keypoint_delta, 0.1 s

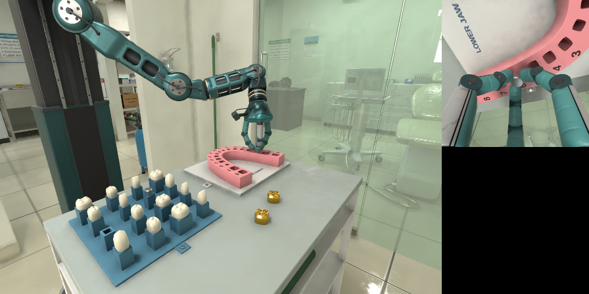R 120 260 761, 0 100 1, -2 -1 100, 12, tips 0 -13 152, 14 8 152, -13 8 151. Base. Camera 321, -1 32 95, 100 2 0

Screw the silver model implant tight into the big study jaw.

R502499502490500505507500493t500499500i500500501m499500500 B500500500
